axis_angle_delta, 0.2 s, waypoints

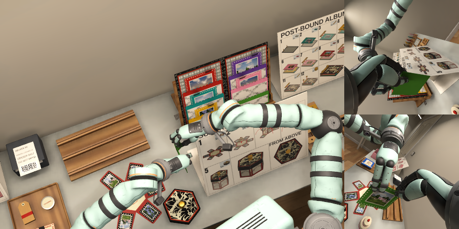R 484 29 339, 1 32 -95, 33 89 31, 0, tips 13 34 104, 17 42 102, 4 50 105. L 438 39 315, 35 -27 -90, -1 96 -29, 0, tips 12 -32 105, 20 -44 106, 5 -44 106. Base. Camera 11 247 1676, 39 -16 -91, -38 -93 0

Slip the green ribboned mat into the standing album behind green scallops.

right position: 0.0 0.0 0.0; thumb: 0.1 0.7 -0.3; index: 0.0 -0.4 -0.3; middle: 0.0 0.0 0.0
left position: -0.1 0.1 0.3; gripper: 0.2; thumb: 0.0 0.2 0.0; index: 0.0 -0.2 0.0; middle: 0.0 -0.2 0.0
